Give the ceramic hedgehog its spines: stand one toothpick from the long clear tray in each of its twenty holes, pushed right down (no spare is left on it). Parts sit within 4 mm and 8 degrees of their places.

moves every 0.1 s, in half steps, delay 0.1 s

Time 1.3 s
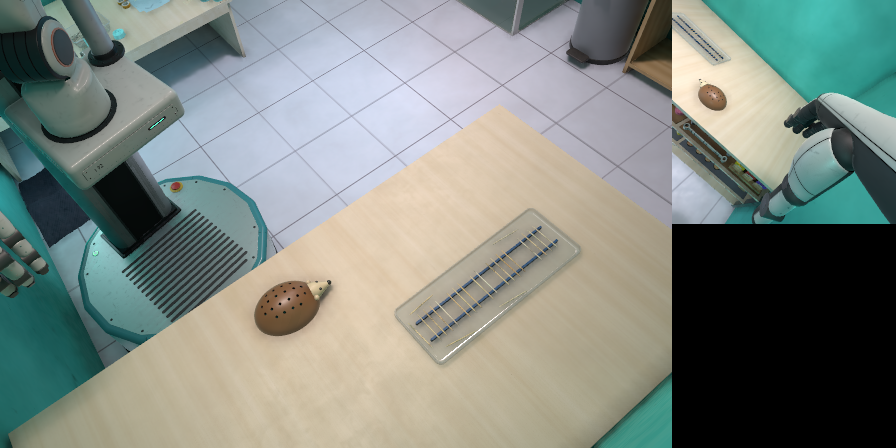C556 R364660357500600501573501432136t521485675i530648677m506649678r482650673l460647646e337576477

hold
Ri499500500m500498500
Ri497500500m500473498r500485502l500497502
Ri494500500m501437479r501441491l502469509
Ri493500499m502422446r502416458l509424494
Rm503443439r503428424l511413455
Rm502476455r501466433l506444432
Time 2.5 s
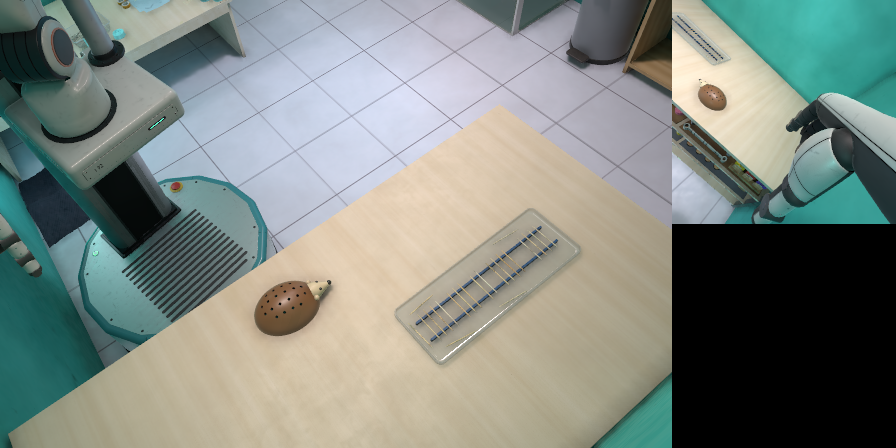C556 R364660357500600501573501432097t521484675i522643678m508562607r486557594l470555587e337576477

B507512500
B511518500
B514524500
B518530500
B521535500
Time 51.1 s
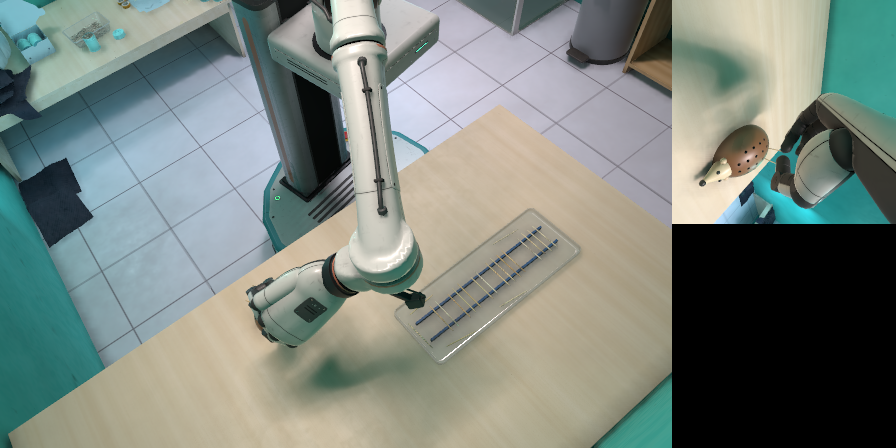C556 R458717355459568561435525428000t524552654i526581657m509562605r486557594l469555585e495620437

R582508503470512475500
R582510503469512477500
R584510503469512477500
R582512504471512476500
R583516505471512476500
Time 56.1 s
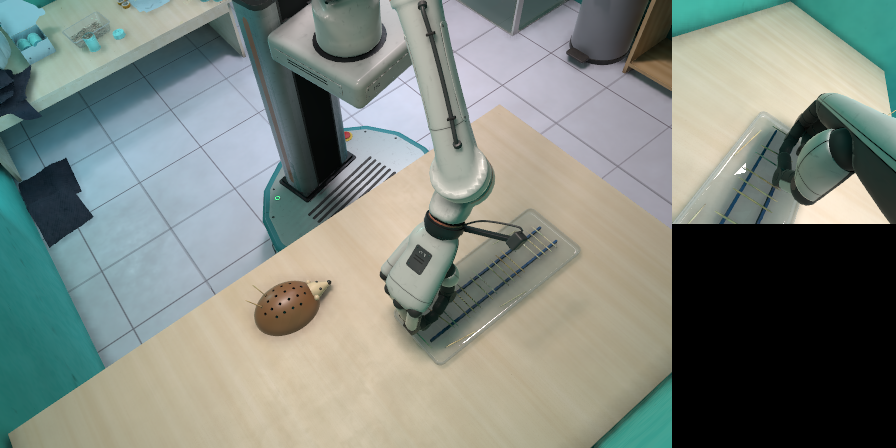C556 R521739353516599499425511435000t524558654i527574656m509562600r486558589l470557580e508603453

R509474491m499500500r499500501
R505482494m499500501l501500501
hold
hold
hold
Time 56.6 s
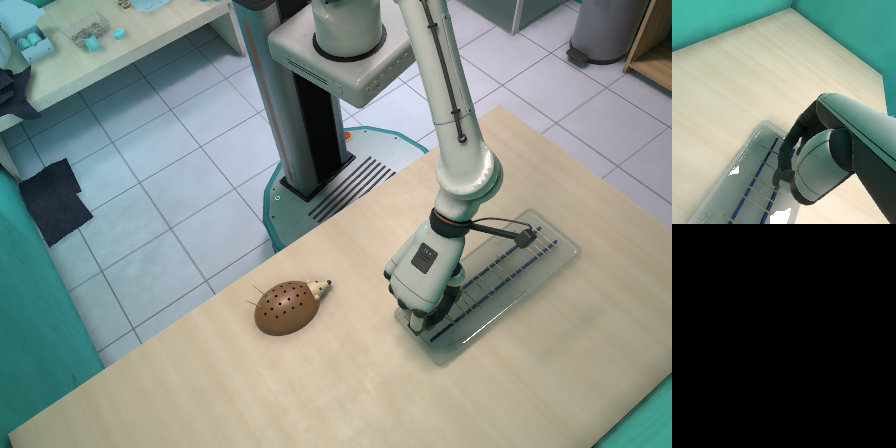C556 R523735351516599499425511434000t524558654i527574656m509562600r486558589l470556581e508603454

R481478502504496506500
R463458503509492515500
R447452504512488523500
R438460505513486528500
R435466503515486529500
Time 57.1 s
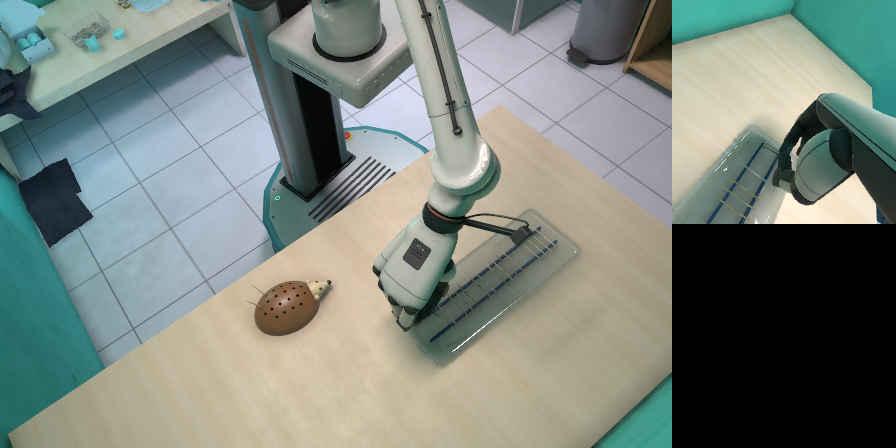C556 R515728352506600505428508431000t524558654i527574656m509562600r486558589l470556581e506600456

R434470505517486530500
R436474506516486532500t501504499
R435476508516486532500i501497498m500500499r500500499
R435478508516486532500t500503499i500498499
R434478505516486532500
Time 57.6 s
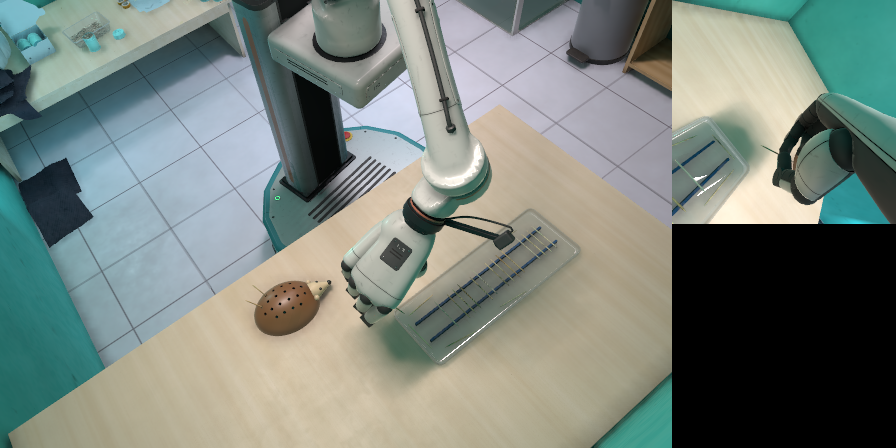C556 R496720354478596518437500422000t524559654i527574656m509562600r486558589l470556581e504601455

R436482506516486532500i500497499
R435484508515486529500m500500501
R437484508515486529500r500500501
R434486509516486532500
R437488508514486531500
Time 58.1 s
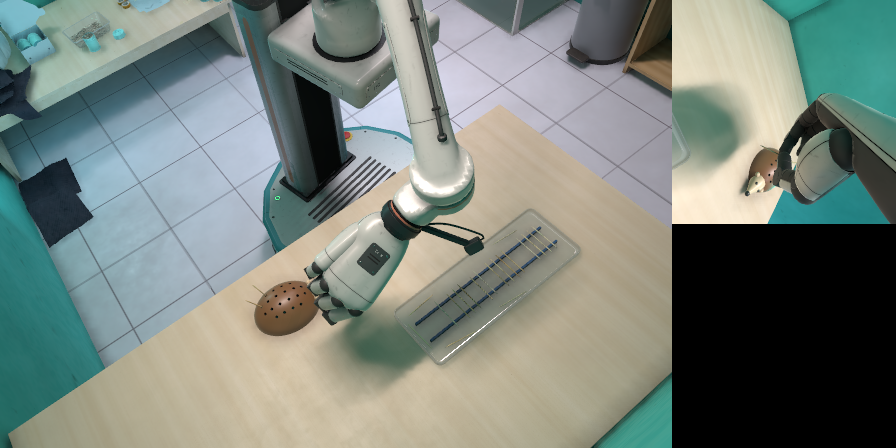C556 R477715355451583527448497414000t524558654i527574657m509562600r486558589l470556581e502602453

R437490508514486531500
R437492508516484532500
R436494510516484532500
R436496510514486531500
R438500511515486529500
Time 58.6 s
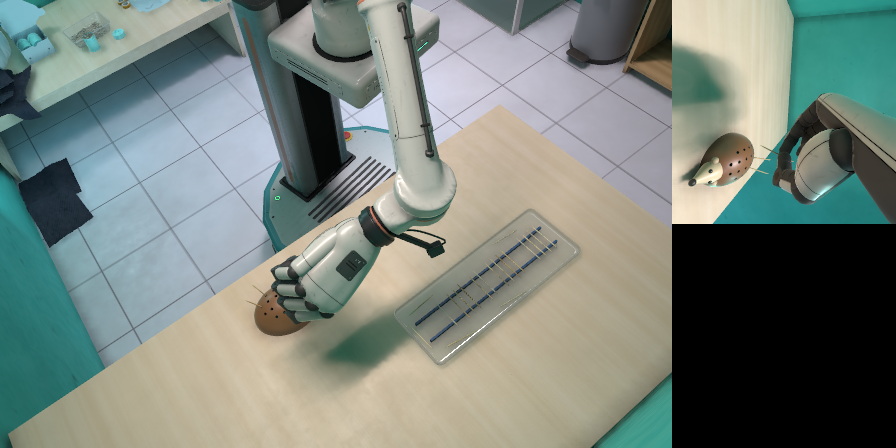C556 R458711357426561529462498408000t524558654i527574657m509562600r486558590l470556581e500604450

R440506512517486530500
R442510511515486529500
R456524510511488525500
R469532510509490519500
R486522507
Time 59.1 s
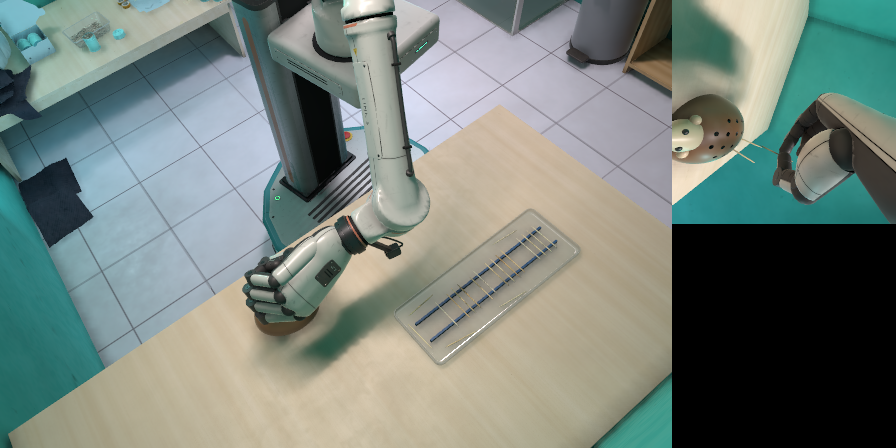C556 R442713359410536526473503404000t524558654i527574657m509562600r486558590l470556581e497608446

R497506503500498504500
R501498503
hold
R501498503
hold
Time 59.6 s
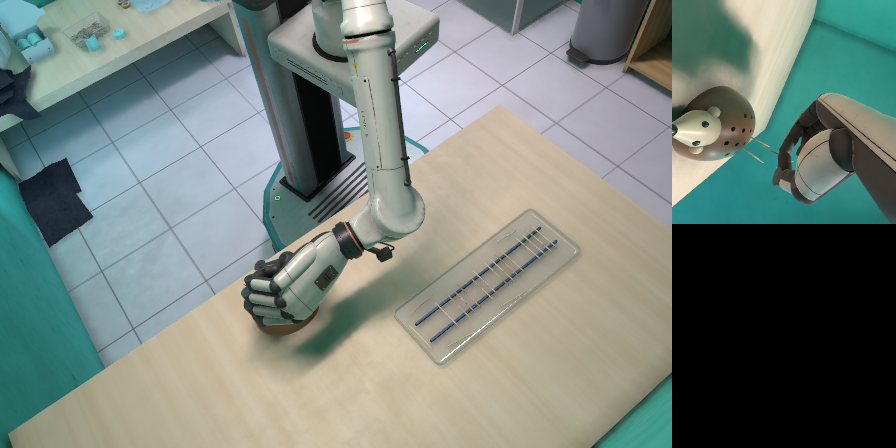C556 R440715360408531524476503403000t524558654i527574657m509562600r486558590l470556581e497611444

R501500503
R501504503
R504506502
R504506502
R504506502
R504506502
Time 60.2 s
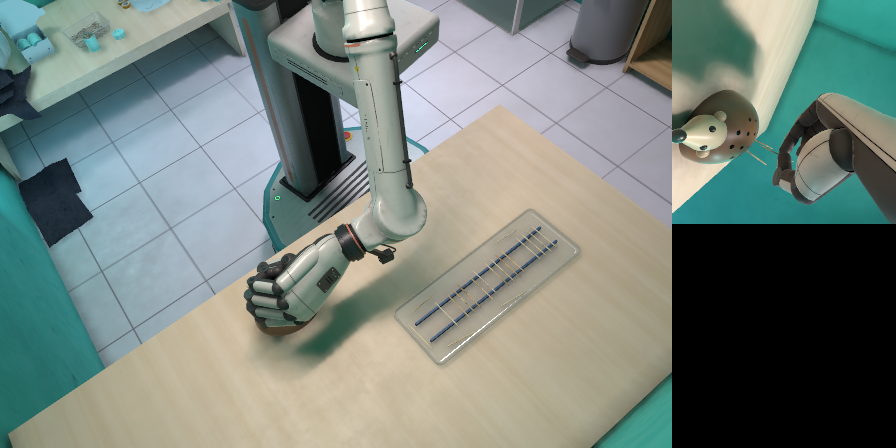C556 R441717360408531524476504403000t524558654i527574657m509562600r486558590l470556581e497612443

R504506502
R503506503499502502500
R503506503
R503504503
R501502503
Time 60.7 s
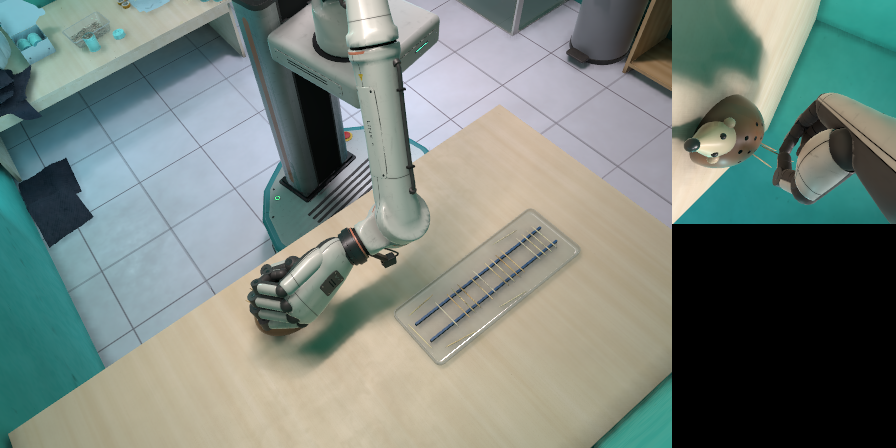C556 R442719360408530525475503403000t524558654i527574657m509562600r486558590l470556581e498614442

R501502503
R501504503
hold
R502504501
R502506501
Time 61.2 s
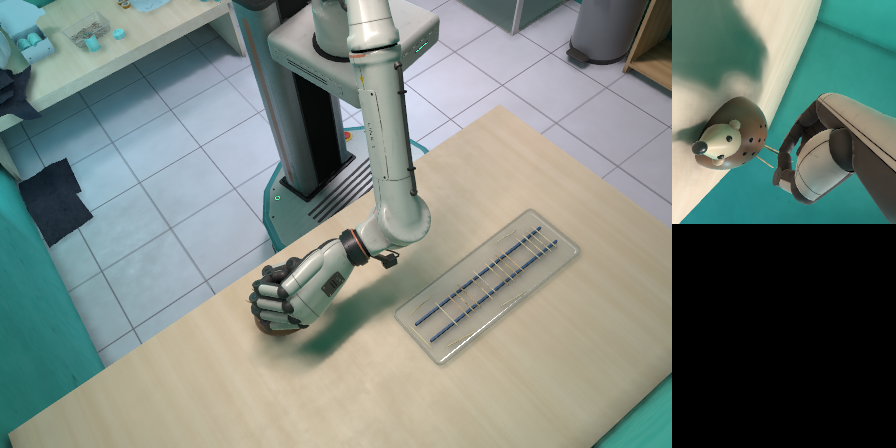C556 R442721360408530525475503403000t524558654i527574657m509562600r486558590l470556581e498615441

R503506503
R503504503t501504498i501496498
R503506503t501503498i501497498
R503506503
R504506502t500504498i500496498r500500499
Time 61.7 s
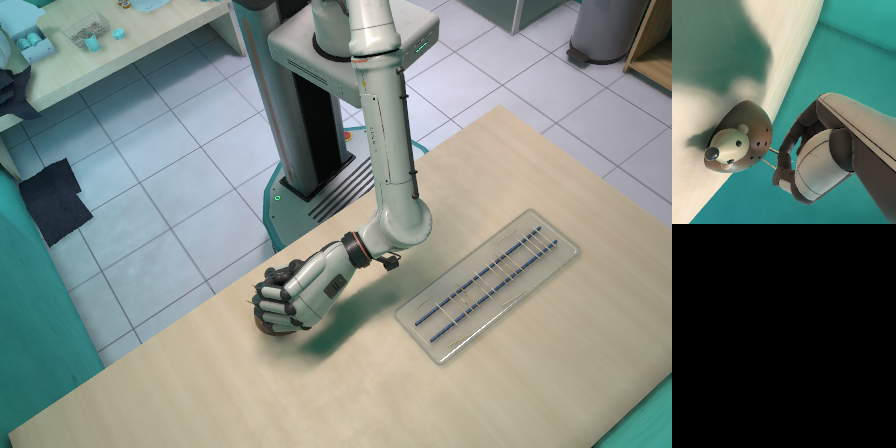C556 R443723360408530525475503403000t525558654i527574656m509562600r486558590l470556581e499616440

R504506502i500497498
R501506503i500496498
R501506503t501505498m500500499l500500499
R503504503i501495497r500500499
Rt501506497i501494497
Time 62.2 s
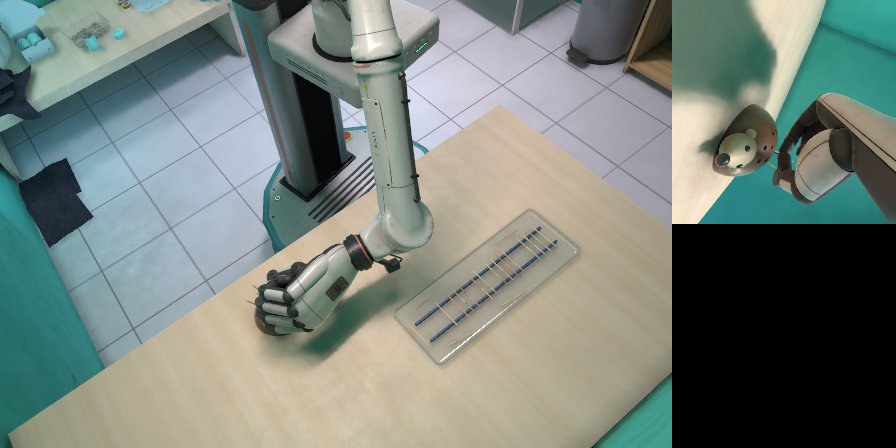C556 R443725360408530525475503403000t524559654i527574657m509562600r486558589l470556580e499618440

Rm500500499r500500499l501500499
R499498502t501507496i501493496m500500498r500501499
Rt501508496r500501498
Rt501504498i501497498m500500502r500500502l500500502
Rt500499500i500501500
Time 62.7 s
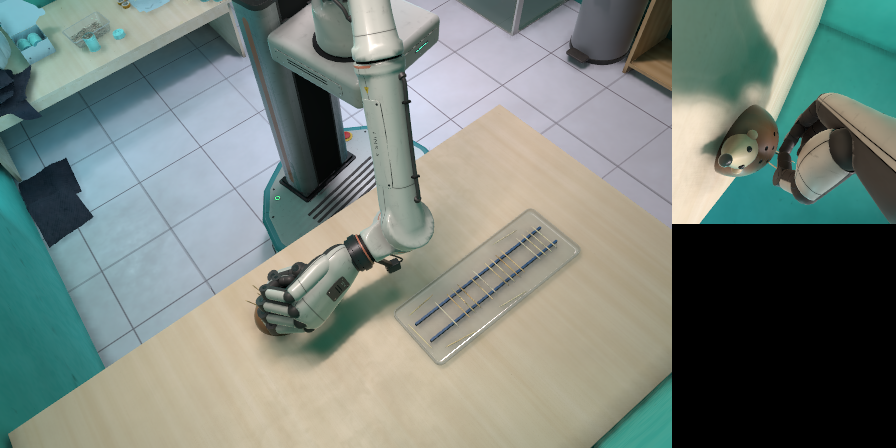C556 R443725360408530525475503403000t524559654i527574657m509562598r486558587l470556579e500618439

Rt500494500i499506500m500500503l500499503
Ri499507500m499500503r500500503l500500502
Ri499505500m499500503r500500503l500500503
Rm500500503r500500503l501500502
Rm500500503r500499502
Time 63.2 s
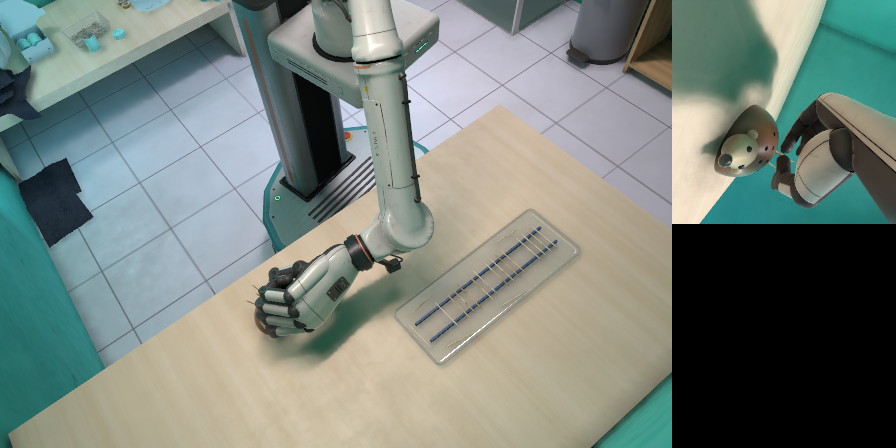C556 R443725360408530525475503403000t524553654i526581656m509562603r486558592l469556583e500618439

Rl501500501
R499496502
R498492504
R495480502
R491468500
R488460501
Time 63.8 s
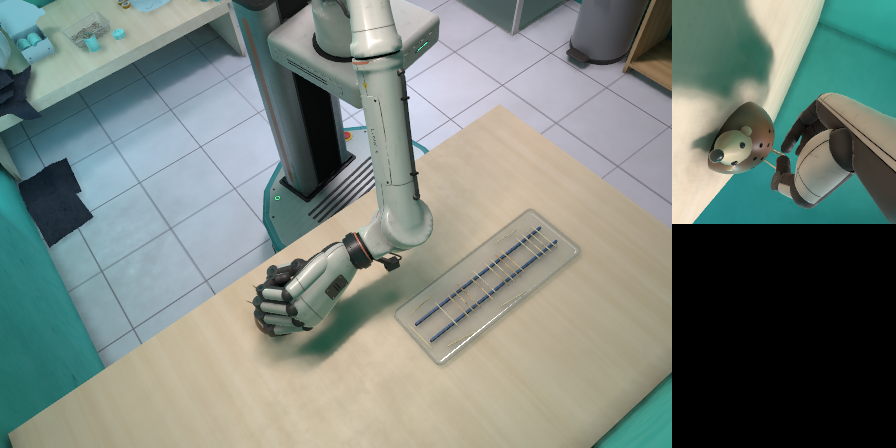C556 R443723360408530525475503403000t524552654i526581657m509561605r486557594l470556585e499617440

R488458501
R500460500496502494500i501500500m499500500
R525464498491508485500
R547474498487512476500
R560486494485512471500
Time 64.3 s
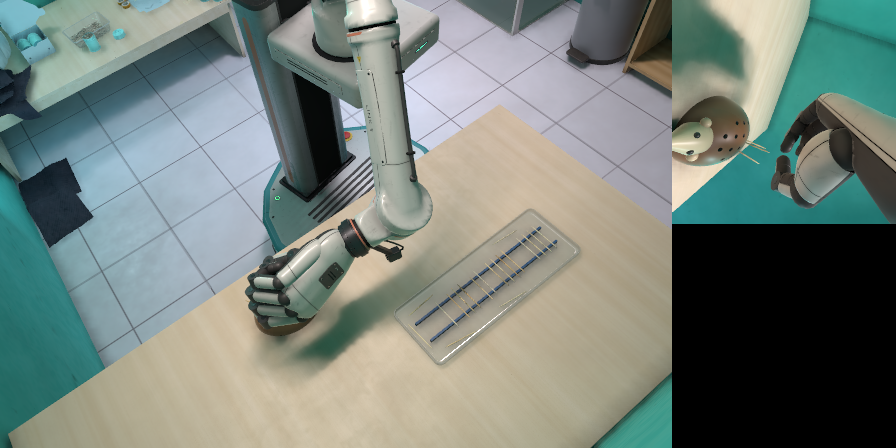C556 R445713359411538527472501404000t524553654i527581657m508561605r486557594l470556585e498610445

R562492495485514471500
R563496498485514471500i499500500m501500500
R563500498485514471500
R563502498485514471500
R563504498485514471500
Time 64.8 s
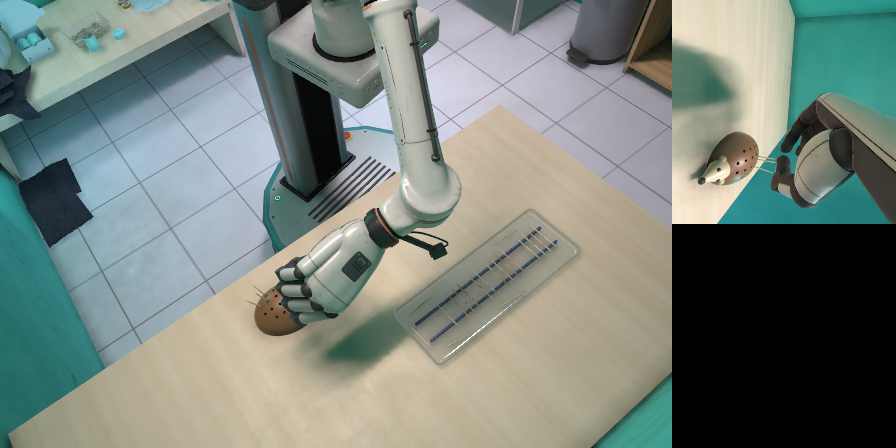C556 R463714358429564529459496409000t524553654i526581657m509561605r486557594l470556585e502605450

R564506499484514468500
R564508501484514468500
R564508501484514468500
R562508500485514471500
R562510500485514471500
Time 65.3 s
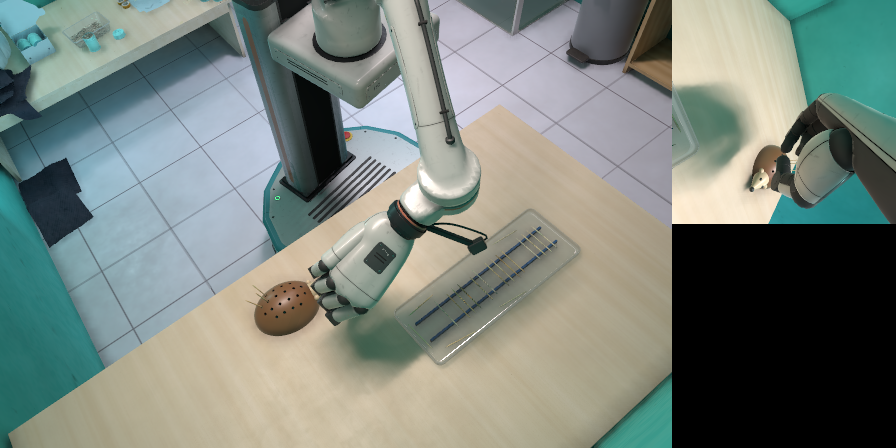C556 R482718357453584526447496415000t524553654i526581657m509561605r486557594l470556585e504602453

R562514500486514469500
R564514501484514468500
R563516502484514468500
R563516502485514471500
R561520502485514471500
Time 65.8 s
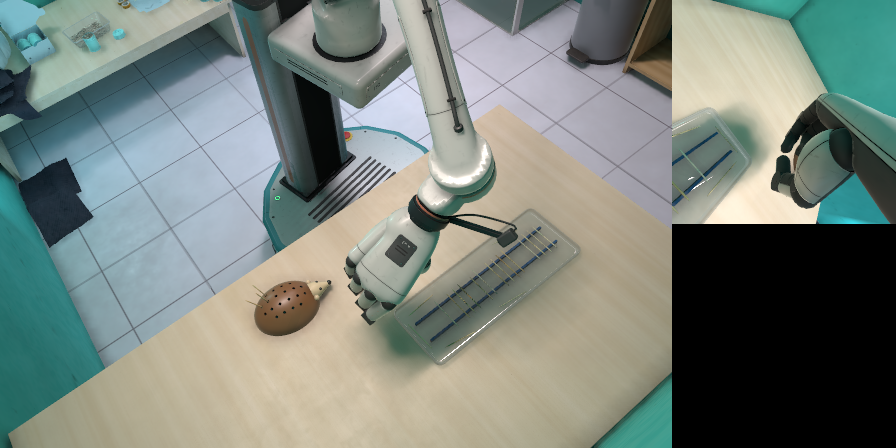C556 R501723356481597517435500424000t524553654i526581657m509561605r486557594l470556585e506601455

R563522502484514468500
R562524504484514468500
R560528503485514471500
R554532503488512474500
R540534503489508480500
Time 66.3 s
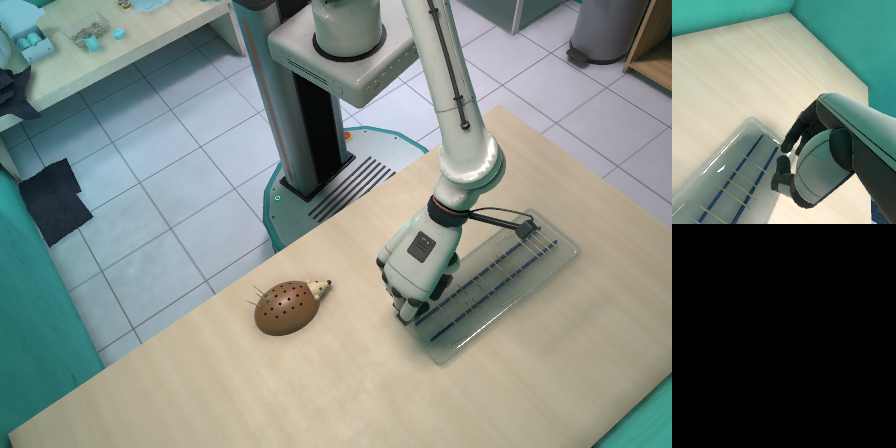C556 R520731355508600503427508432000t524553654i526581657m509561605r486557594l470556585e508600457

R525528503493504486500
hold
R499500502
hold
hold
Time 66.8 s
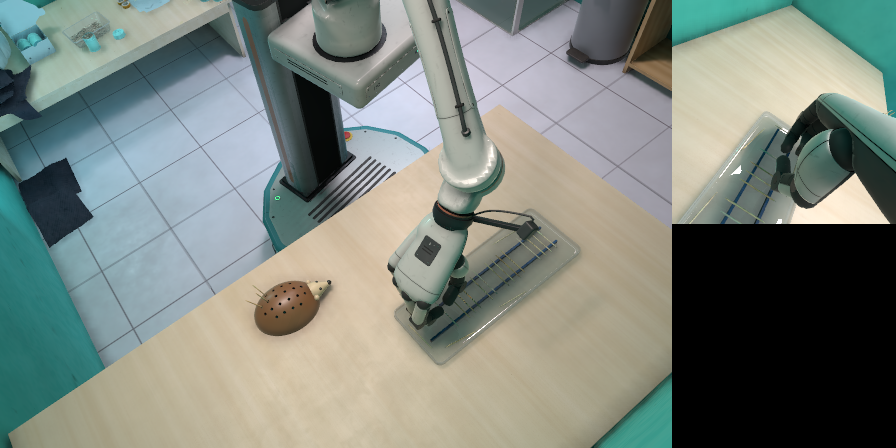C556 R525736355516599499426512434000t524553654i526581657m509561605r486557594l470556585e509601456

R499506502
R497512503
R496516505
R496514505
R497510503
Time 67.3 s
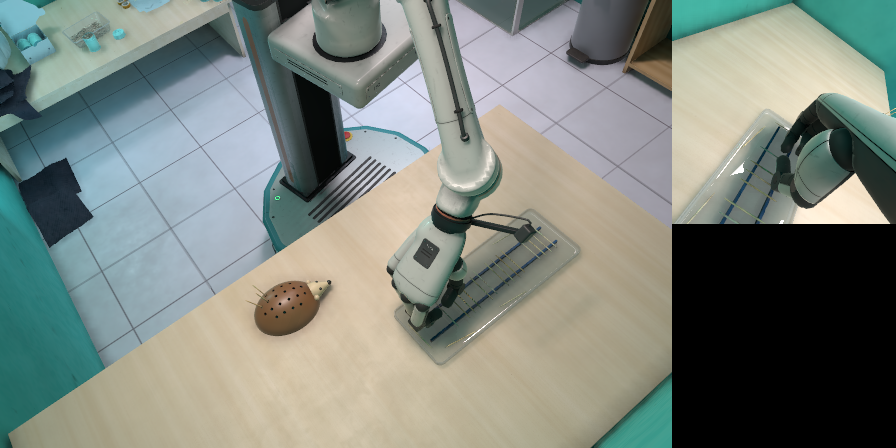C556 R524739355516599499426512434000t524553654i526581657m509561605r486557594l470556585e509602455

R499506502
R499504502
R499502502t500502500i500497500
R499502502t500505500i500495500
hold
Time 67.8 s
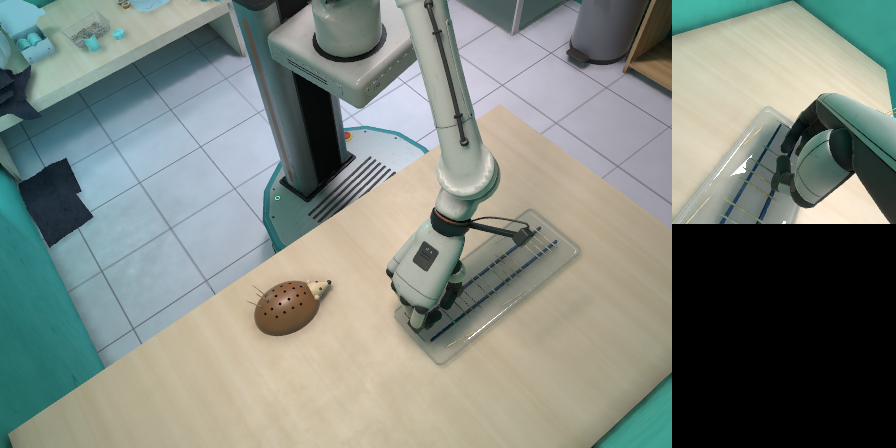C556 R524741355516599499426512434000t524553654i526580657m509561605r486557594l470556585e509603454

Rt500504500i501495500
R499498502t500499500i500499500
Rt501502499i501497498m500501499r500500499l500500499
Rt501502498m500501498r500500497l500500498
Rt501504498i501496498m500500497r500501497l500500497
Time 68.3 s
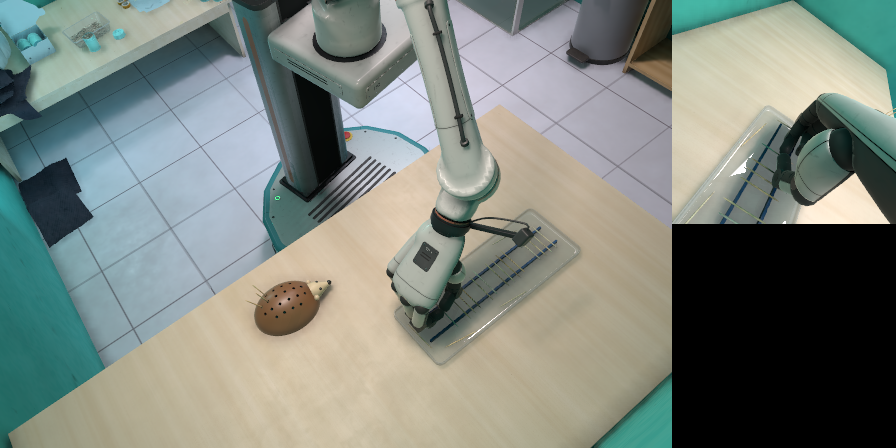C556 R524741355516599499426512434000t524557654i527576656m509562604r486557593l470556584e510603454

Ri500497499r500501497
R499494502t500501500i500499500m500500496r500501497l501501497
R499488502t500502499i500498499
R501482498m500500498
R504478495
